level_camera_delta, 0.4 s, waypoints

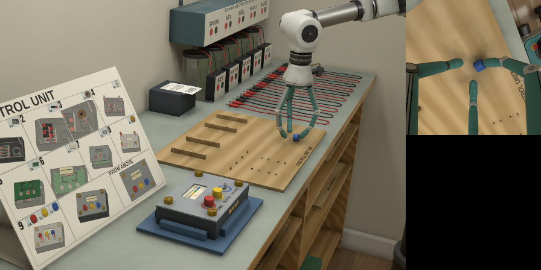R 280 583 1490, 0 100 0, 10 0 -99, 40, tips 0 -27 199, 23 13 200, -23 13 199. Base. Camera 616, 2 37 93, 100 -5 0

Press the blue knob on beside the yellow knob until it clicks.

R482493509500500500501t500500500i500500500m501500500 B500500500
